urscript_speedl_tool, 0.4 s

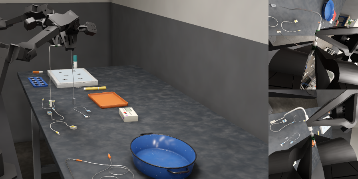R -289 320 1873, -25 63 73, -20 -77 60, 5. L -329 320 1872, 26 63 -73, 21 -77 -60, 7. Camera 649, 0 26 96, 100 -2 0

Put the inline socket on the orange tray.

speedl(in_tool([0.006, -0.002, 0.000, 0.00, 0.00, 0.01]), a=5) # right
rq_move(251) # right
speedl(in_tool([-0.001, -0.001, 0.002, 0.00, 0.00, -0.01]), a=5) # left
rq_move(244) # left
